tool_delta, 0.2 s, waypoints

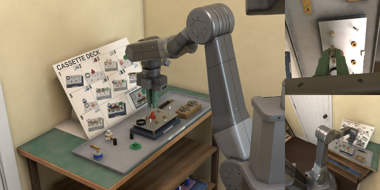R 13 644 1382, 0 100 0, 80 0 -60, 12. Base. Camera 1531, -2 40 92, 100 4 0

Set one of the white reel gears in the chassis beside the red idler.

R500500509501500500496 B500500500
